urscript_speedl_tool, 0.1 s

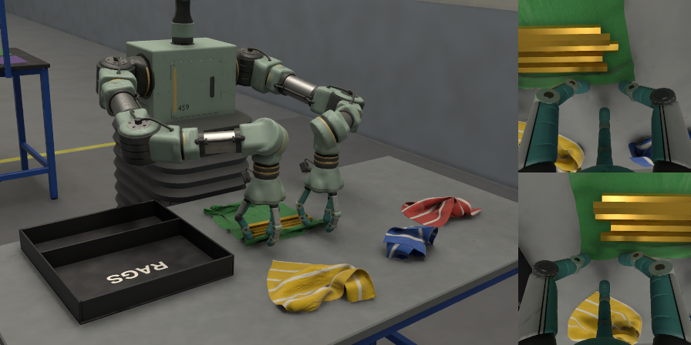R 34 624 1293, 0 100 0, 100 0 1, 48, tips 0 -32 146, 28 16 146, -28 16 146. L 179 624 1381, 0 100 0, 51 0 86, 49, tips 0 32 147, 28 -17 146, -28 -16 147. Base. Camera 655, 1 34 94, 100 -4 0

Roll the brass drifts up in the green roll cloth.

speedl(in_tool([-0.005, 0.005, 0.015, 0.00, 0.00, 0.00]), a=5) # right
rq_move(169) # right
set_thumb([0.000, 0.000, 0.000]) # right
set_index([0.000, 0.000, 0.000]) # right
set_middle([0.000, 0.000, 0.000]) # right
speedl(in_tool([-0.008, 0.004, 0.017, 0.00, 0.00, 0.00]), a=5) # left
rq_move(168) # left
set_thumb([0.000, 0.000, 0.000]) # left
set_index([0.000, 0.000, 0.000]) # left
set_middle([0.000, 0.000, 0.000]) # left
set_base([0.000, 0.000, 0.00])
